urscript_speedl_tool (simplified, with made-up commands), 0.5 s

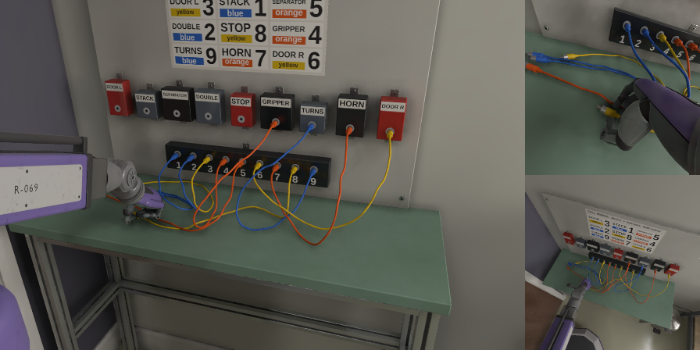R -328 567 952, -34 93 17, 59 6 81, 7, tips 18 30 104, 18 67 106, 6 36 87, -9 31 79, -18 32 70. Base. Camera 1367, 0 42 91, 100 1 0

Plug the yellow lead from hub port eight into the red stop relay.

speedl(in_tool([-0.006, -0.015, 0.010, 0.00, 0.00, 0.00]), a=5)
rq_move(237)
set_thumb([0.000, 0.000, 0.000])
set_index([0.000, 0.000, 0.000])
set_middle([0.000, 0.000, 0.000])
set_ring([0.000, 0.000, 0.000])
set_little([0.000, 0.000, 0.000])
set_base([0.000, 0.000, 0.000])
